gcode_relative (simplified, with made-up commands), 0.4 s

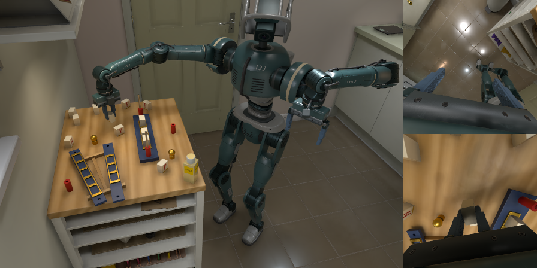R 613 -405 1063, 0 1 -100, -100 7 0, 25. L 309 382 1209, 0 0 -100, 0 -100 0, 110. Base. Camera 1179 680 1845, -59 -53 -61, -68 73 2

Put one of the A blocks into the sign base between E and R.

T1 G91 G1 X8.1 Y37.1 Z9.3 A0.0 B-0.4 C35.6 S0.0
